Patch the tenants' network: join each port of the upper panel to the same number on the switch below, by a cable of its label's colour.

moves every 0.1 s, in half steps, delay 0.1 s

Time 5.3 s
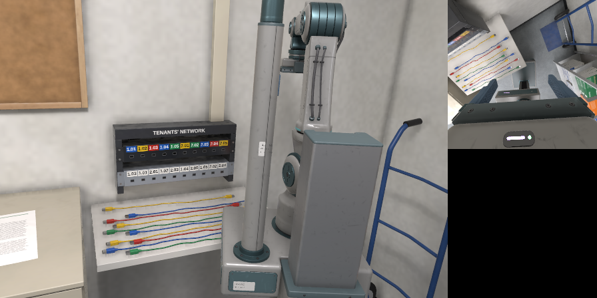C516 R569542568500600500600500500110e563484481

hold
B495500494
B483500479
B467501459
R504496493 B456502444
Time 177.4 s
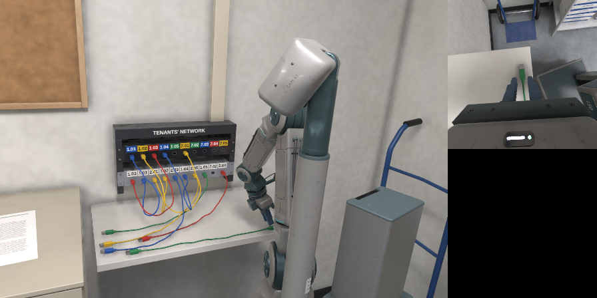C516 R553654537539591516536500407021e549539468

hold
R507508504
R516516506
R518526505
R513530503
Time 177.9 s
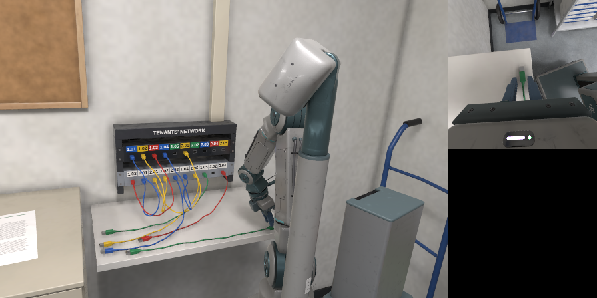C516 R555656538539591516537500407021e549540469

R507528502
R502520501
hold
R500504500500500500478
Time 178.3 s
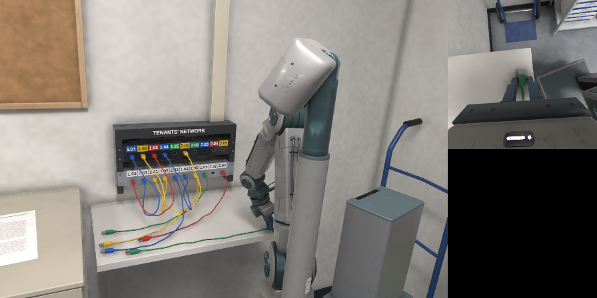C516 R557661538539591516537500407021e549541474

hold
hold
hold
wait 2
R495484505
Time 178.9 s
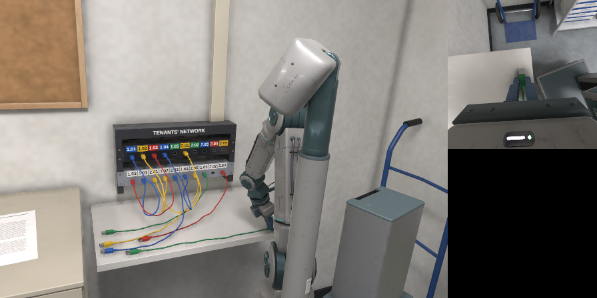C516 R557661538540591515536500407012e549541474

R489464512500498500500
R478440519500482500500
R466428526500464500500
R454424536500450500500
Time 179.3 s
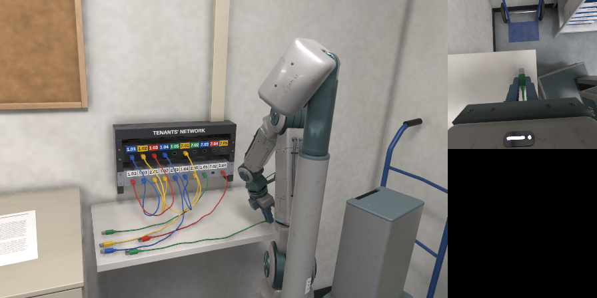C516 R554652541538591519544500410012e549540470

R444430545500444500500
R434442554500440500500
R428452560500440500500
R424464563500440500500
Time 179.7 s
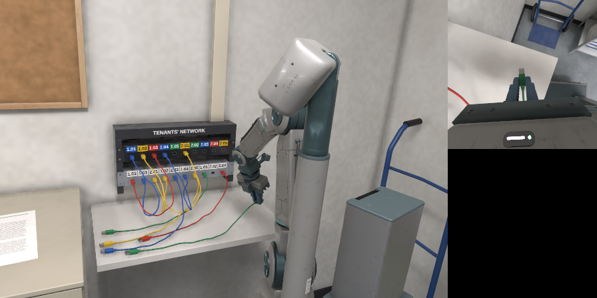C516 R541638551528591532576500435012e549538462

R420470564501438502500
R420474564501438502500
R422474564500438500500
R423476565500440500500
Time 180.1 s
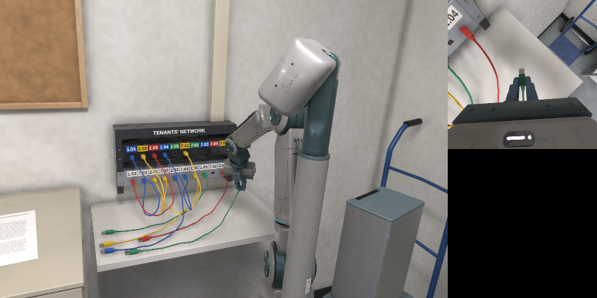C516 R525632564511591540596500474012e548539467

R423476565501440502500e512518559
R427484566501442502500e517524568
R437494565502446501500e518530572
R448506560502454499500
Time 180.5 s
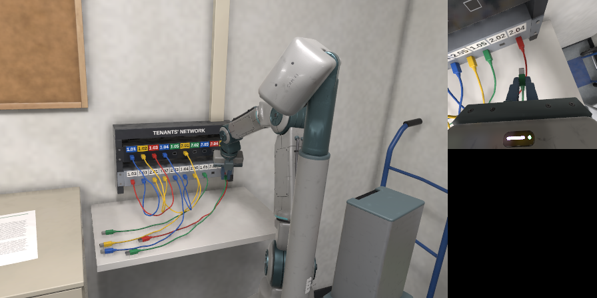C516 R510628578493591541599500515012e550543479

R465514552500464500500
R477516538501478502500
R489516526
R493508512
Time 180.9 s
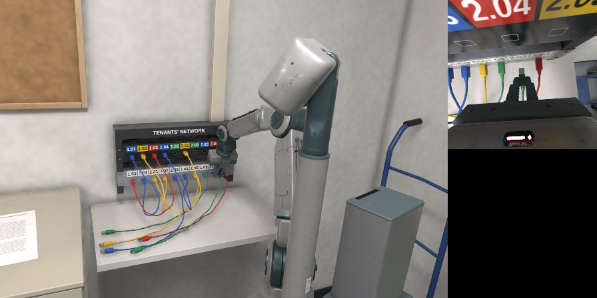C516 R503631588484591539593501537012e553550492

hold
hold
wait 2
R497500505499500498500
R494500510
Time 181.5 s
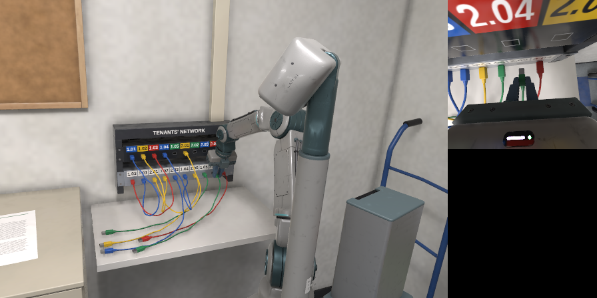C516 R503632589484591539593500537012e552551494

R491500513
R494500514
R495498512
R496500509
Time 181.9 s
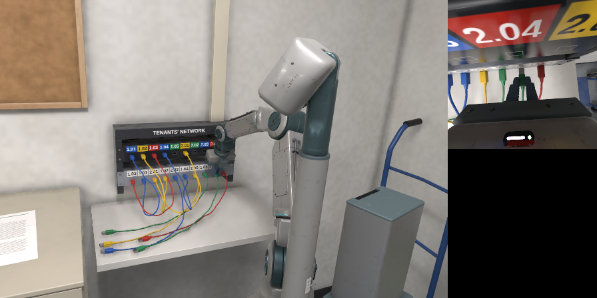C516 R501632592485591539593500537012e551552496

hold
hold
hold
R496498509502500501500
R494498516504500501500
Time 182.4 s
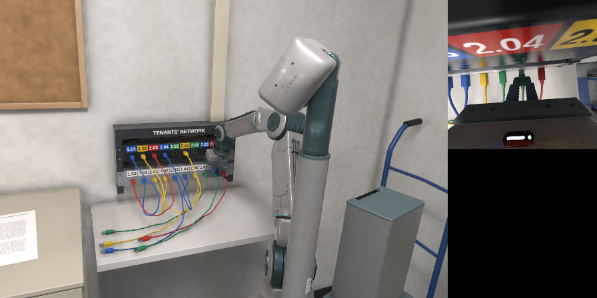C516 R501632592485591539593500537012e551553497

R493498519
R495498518
R493498521505500503500
R493498521
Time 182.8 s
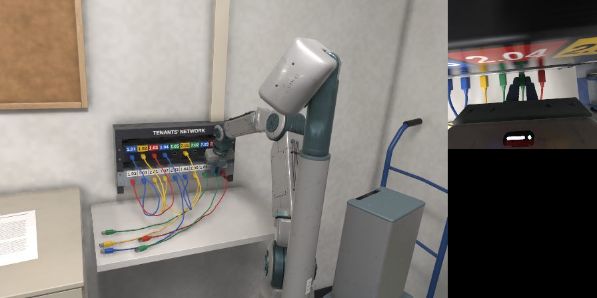C516 R500632594485591538593499537012e550554498

R493498519
hold
hold
R498498507
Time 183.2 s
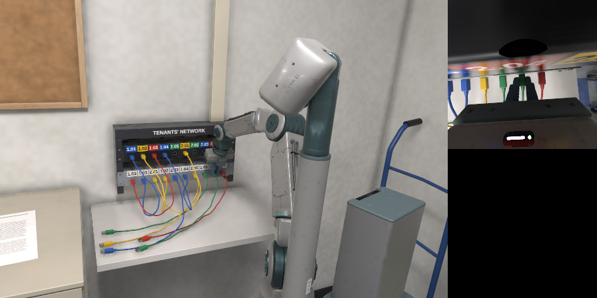C516 R500632595485591539593500537012e550555499

R502498499502500501500
hold
R501498498
hold
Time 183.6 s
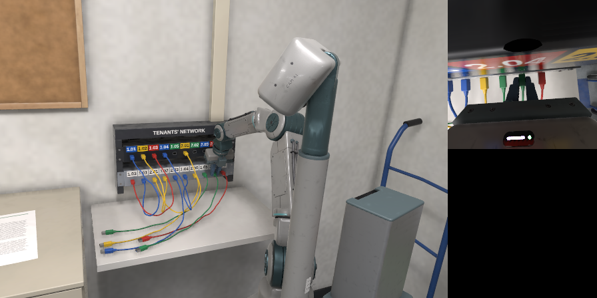C516 R500632595484591539593500537012e550554498

hold
R502498499
R502498499500500500510
R502498499500500500509
R501496498
R503484489
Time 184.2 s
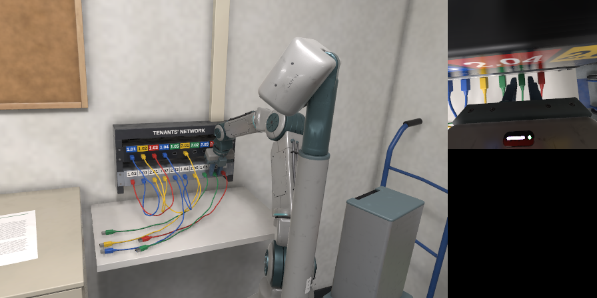C516 R500632595484591540593500537022e551554498

R509470473500494500500
R518464439500480500500
R528470407500464500500
R535482380500452500500
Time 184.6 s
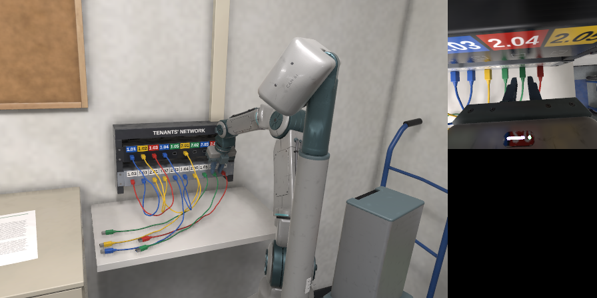C516 R502627588482591539590500543021e553550492

R538494369500446500500
R537502365500444500500
R537504365499444498500
R530508363498442499500
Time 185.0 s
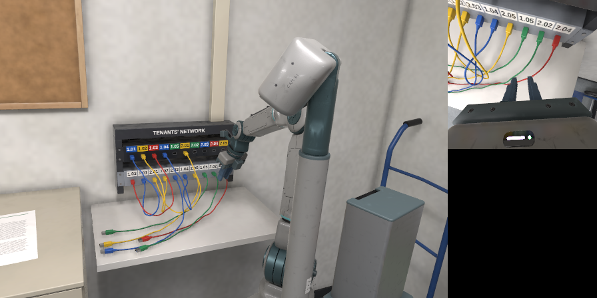C516 R509625562470590530570499572021e561540470

R517512360498442499500
R478518369498442501500e396492405
R436522383498442501500e433502438
R405526406498440501500e487502485
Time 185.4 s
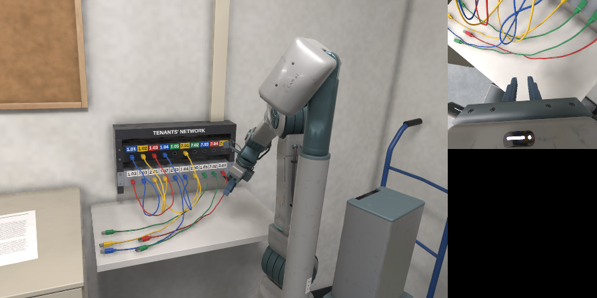C516 R511627535461591516536499593021e544536447

R386528426498442501500
R374530438498442501500
R375528442499444502500
R376528444501446502500
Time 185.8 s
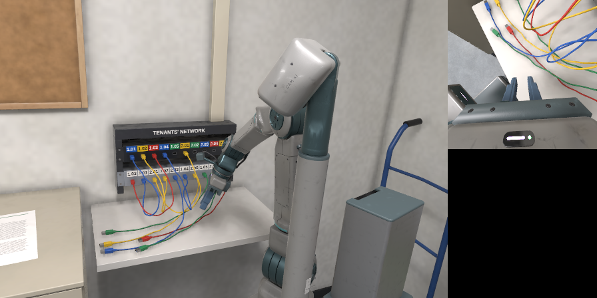C516 R489633518459591498495500600021e549536452

R377530446501446502500
R384538450501448502500
R393550453500450500500
R411556459500458500500
